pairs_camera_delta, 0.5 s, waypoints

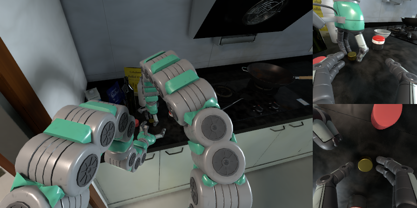R -28 105 997, 0 76 65, -51 -56 65, 51, tips 0 -34 145, 12 34 147, -12 34 147. L -12 133 903, 34 -38 86, 93 23 -27, 98, tips 0 58 145, 12 -57 147, -12 -57 147. Camera 750, 0 -76 -65

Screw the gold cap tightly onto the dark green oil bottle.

R: position x=+0 y=+2 z=+1 rotation rx=+0.3 ry=+0.3 rz=+0.3 grip=-42 thumb thumb_x=+0 thumb_y=+23 thumb_z=-6 index index_x=+0 index_y=-19 index_z=-4 middle middle_x=+0 middle_y=-19 middle_z=-4 | L: position x=+1 y=+0 z=+0 grip=+1 thumb thumb_x=+0 thumb_y=+0 thumb_z=+0 index index_x=+0 index_y=+0 index_z=+0 middle middle_x=+0 middle_y=-1 middle_z=+0
